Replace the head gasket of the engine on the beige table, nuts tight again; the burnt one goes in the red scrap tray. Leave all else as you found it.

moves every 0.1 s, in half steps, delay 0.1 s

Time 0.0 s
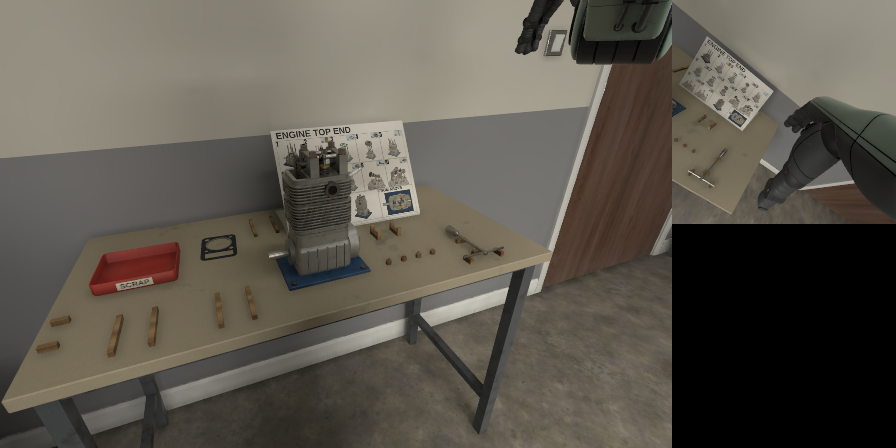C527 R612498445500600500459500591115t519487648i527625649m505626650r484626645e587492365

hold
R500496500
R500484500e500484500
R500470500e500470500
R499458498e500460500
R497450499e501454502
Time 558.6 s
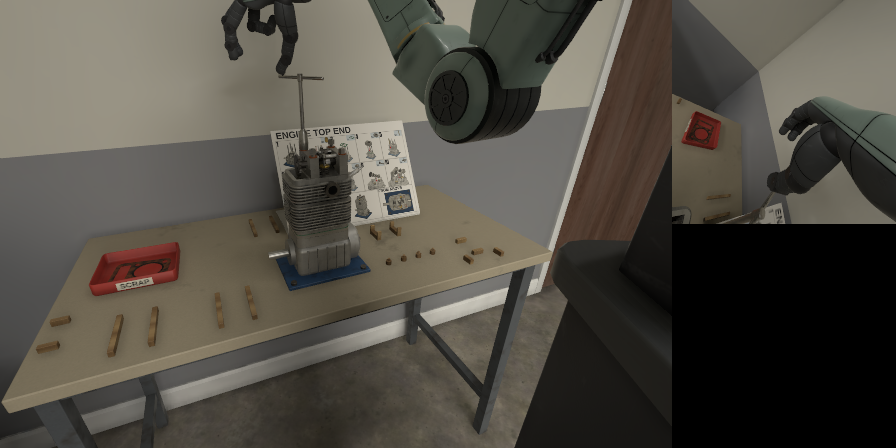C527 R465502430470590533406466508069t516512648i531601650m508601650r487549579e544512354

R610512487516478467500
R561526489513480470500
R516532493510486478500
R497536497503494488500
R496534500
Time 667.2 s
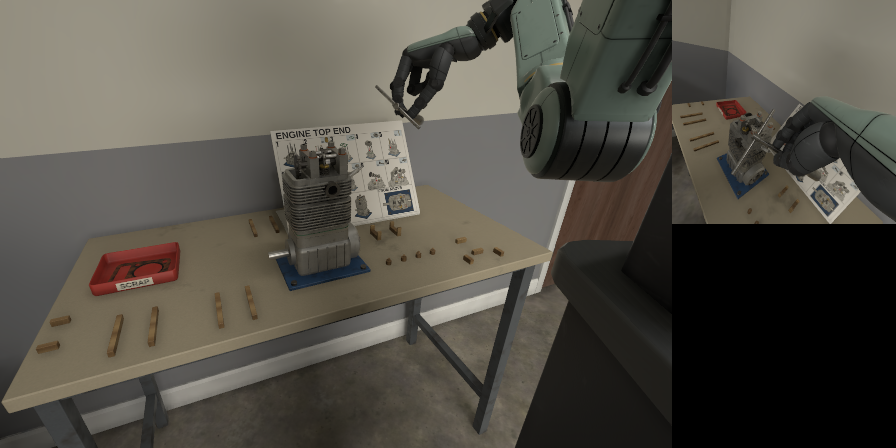C527 R538527424468594488421481559003t519545649i531566650m508567650r487552568e568521342

R545578552511486475500
R545584548511484475500
R545586544511480475500
R547586538511478475500
R551586532510476474500
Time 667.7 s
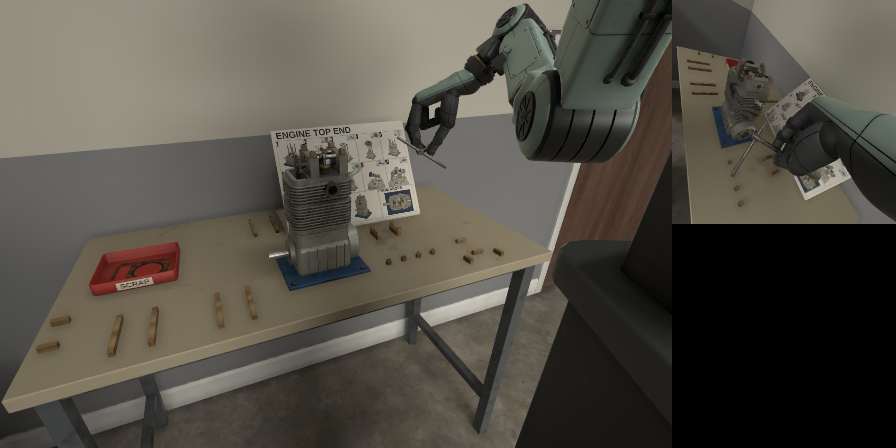C527 R551547436489599493411493546003t519545649i531566650m508567650r487552568e570518351

R552588525508474473500
R553590521508470473500
R555592515506466473500
R558590507504462474500
R559588500503458472500
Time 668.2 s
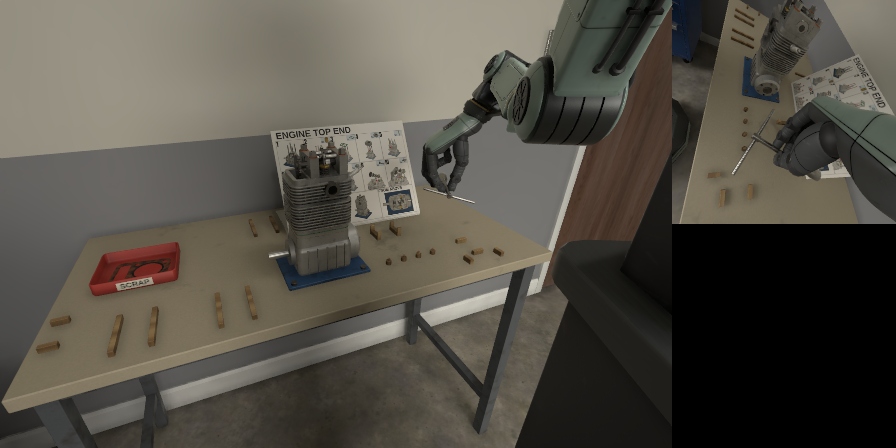C527 R567572444514599501403514519003t519545649i531566650m508567650r487552568e572515359

R558586492500452474500
R555584487499450477500
R548578485498456481500
R536566487496466486500
R518548490497480493500
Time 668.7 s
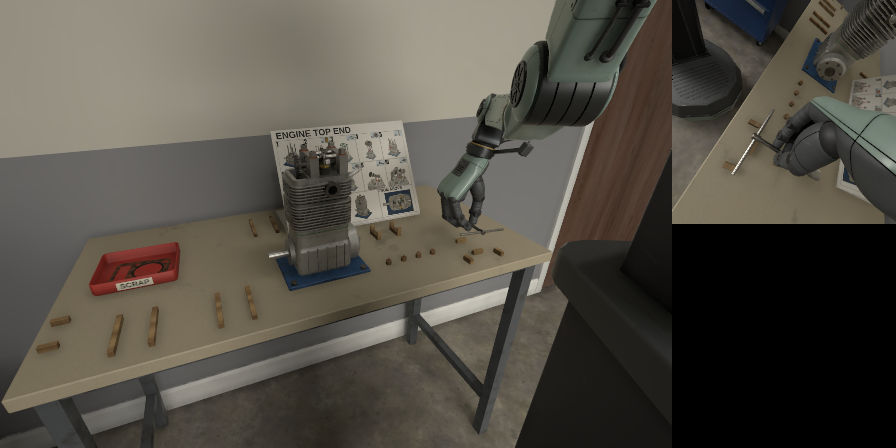C527 R585598442534593511410536474003t519545649i531566650m508567650r487552568e574511367

R505530496e501502506
R499514498
hold
hold
hold
R500506500504500498500
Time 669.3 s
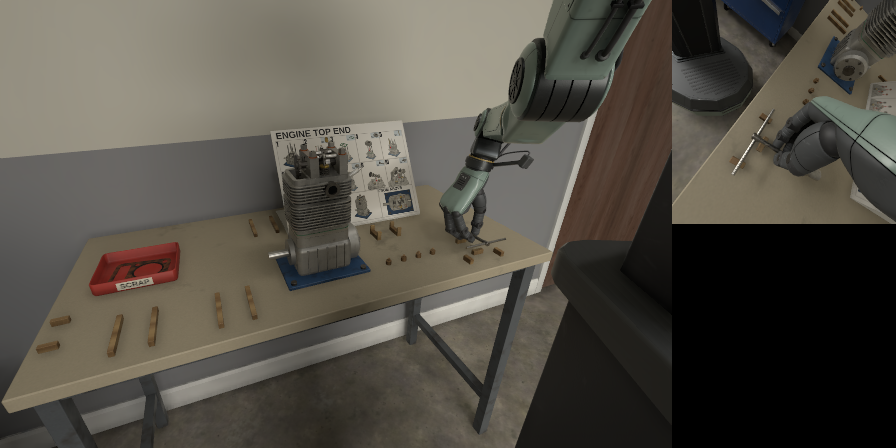C527 R586604441535593513413537469003t519545649i531566650m508567650r487552568e574510370

R499514498505502498500
R498520496503502497500
R499522498503500497500
R500518500504500498500
R500510500
